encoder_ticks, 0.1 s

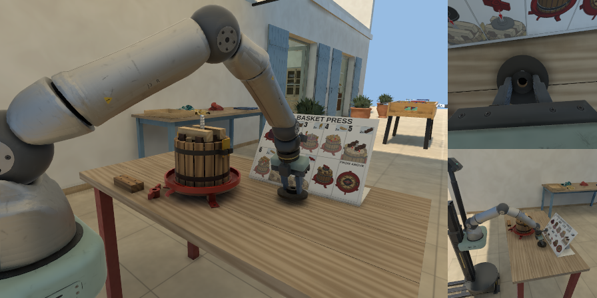R joints 27 55 22 79 -25 30 3, 718 -144 44, 34 0 -94, 0 -100 0, 37. Torso joints 463. Base. Camera -27 -483 361, 74 63 -23, 65 -76 1
2352,2679,2295,2947,1768,2389,2077,37,463,0,0,2048

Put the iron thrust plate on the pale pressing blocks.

2355,2665,2300,2949,1772,2400,2073,27,463,0,0,2048
